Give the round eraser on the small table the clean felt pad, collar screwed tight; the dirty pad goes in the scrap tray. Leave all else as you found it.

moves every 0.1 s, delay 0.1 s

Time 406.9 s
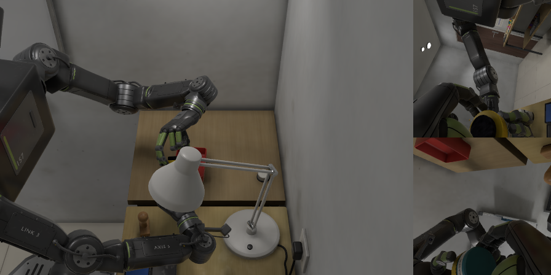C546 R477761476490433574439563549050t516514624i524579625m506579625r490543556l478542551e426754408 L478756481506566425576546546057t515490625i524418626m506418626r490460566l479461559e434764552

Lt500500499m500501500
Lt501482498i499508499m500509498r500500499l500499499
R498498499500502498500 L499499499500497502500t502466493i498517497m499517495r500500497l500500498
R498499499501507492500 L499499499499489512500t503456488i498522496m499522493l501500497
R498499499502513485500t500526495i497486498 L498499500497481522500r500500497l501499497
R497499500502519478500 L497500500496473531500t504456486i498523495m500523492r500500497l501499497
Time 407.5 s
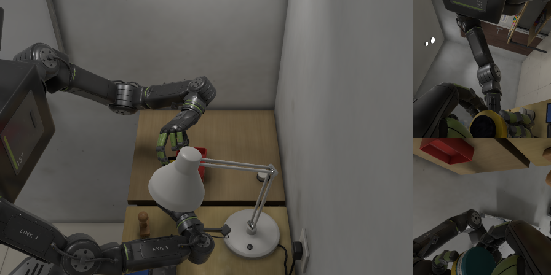C546 R477761476490433574445565552050t517513624i524579625m506578625r490543556l478542551e424756405 L478756481506566425569552551052t515487624i524420625m506420625r490460563l479461557e432765553

R497499500502524473500 L497500500496467537500t504459488i498521496m500522493r500500497
R497499500502525472500 L497500500496465539500t504463490i498519496m500520494r500500497l500500498
R498499500503524473500t500528495m501489498 L497500500496465538500t504468492i498517497m499518495r500500497l500500498
R499498500503522475500 L497500500496469535500t503473495i498514498m499515497l500500498
R499498500502520478500 L498500500496473531500t503477496i498512498m499513497r500499498l500499498
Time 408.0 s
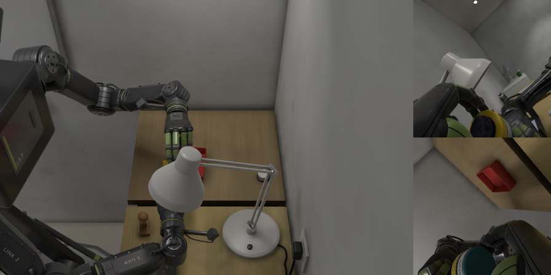C546 R477762476490435575506575566050t516514624i523580625m506579625r490543556l478542551e408769393 L477756482506566425486575565052t514487624i524421625m507420625r491460559l479460553e412773562

R499499499502519479500t500526495 L498500499496474530500t503480497i499510499m500511498e479501510
R499499500502518479500 L497499499497474529500t503482498i499509499e481514488
R499498500502518479500 L497498499497474529500t503479497i499511499m500512497r499499499l500499499e484526461
R499499500503520478500 L498499499497472532500t504473495i498514498m500515496e490527446
R499499500503522476500 L499499499496469536500t505468493i498516497m500517495r499499499
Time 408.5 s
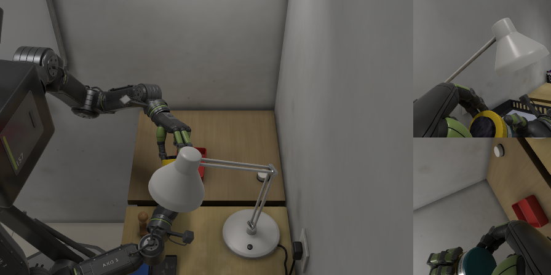C546 R477761476491436577557560556050t514514624i523580625m506579625r490543556l478542551e395778396 L477757482507565424422550536053t514488624i524421625m506420625r490459557l479459551e400779559

R499499500503521476500 L499499500496470535500t505466492i498517497m500519495r500498499
R499500501502519479500 L499500501497474531500m499518495r500499499
R499500501501513487500t503526495i499486498m500488497 L499499501499483521500t501484498i499508499m500509498
R499499500501505495500 L499498500500493509500t499500500i500499500m500499500r500501501
Lt499503500i500498500m500498500
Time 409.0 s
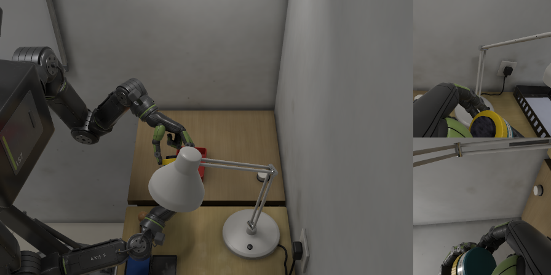C546 R477762476494437577590530531050t514514624i523580625m506579625r490543556l478542551e383785412 L477757483507565424401498490053t515488624i524420625m506420625r490457556l478458551e404784540

R499500500500500500500 Lt500504500i500496500m500496500
R498499500499496504500 L498498500501506493500t500507500i500492500m500492500r500501502l500501502
R499499499499490512500 L499498500502515483500t501506500m500492500r500503503l500502505e486500516
R499498499498483519500 L499499499503523473500t501503500i500496500m500496500r500501506l500501504
R499498499498479523500 L499499498504530466500r500500504
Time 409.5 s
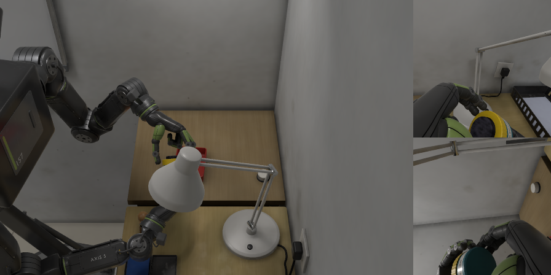C546 R477762476494436577586536537050t515514624i524580625m506579625r490543556l478542551e385784408 L477757483506565424400508499068t514495624i524412625m506412626r490460558l478460553e402784543

R500499498498478524500 L499500498504531465500t500499500m500501500r500500503l500500502e497481552
R500499499498480523500 L499500499502528467500r500500502e508471557
R500498499497481522500 L499500501502526470500r500500502e514471545
R499498499498481521500 L500499501503525471500r500500502l501500502
R499498498498481521500 L501498499503526470500r500500502
